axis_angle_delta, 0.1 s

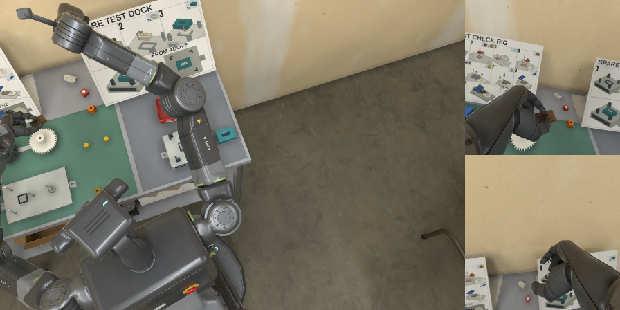R 676 -77 387, 33 43 -84, 81 -58 2, 25, tips 15 19 124, 15 74 125, 6 43 75, -10 40 66, -22 39 59. L 593 124 177, 16 -69 -71, -98 -21 -1, 9, tips 14 -31 124, 15 -64 125, 6 -45 63, -10 -43 56, -22 -42 51. Base. Camera -149 -138 1304, 29 -17 -94, -50 -87 0

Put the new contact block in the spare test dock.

right position: -0.2 -0.1 0.1; rotation: 0.79 -0.61 0.12 0.1; gripper: 2.5; thumb: 0.0 -0.1 0.0; index: 0.0 0.0 0.0; middle: 0.0 0.0 0.0; ring: 0.0 0.0 0.0; little: 0.1 0.0 0.0
left position: -0.1 -0.1 0.1; rotation: 0.70 -0.71 -0.01 0.1; gripper: 0.0; thumb: 0.2 -1.9 -0.6; index: 0.3 1.8 -0.6; middle: 0.0 0.0 0.0; ring: 0.0 0.0 0.0; little: 0.1 0.1 0.0
base: 3.2 1.8 0.8
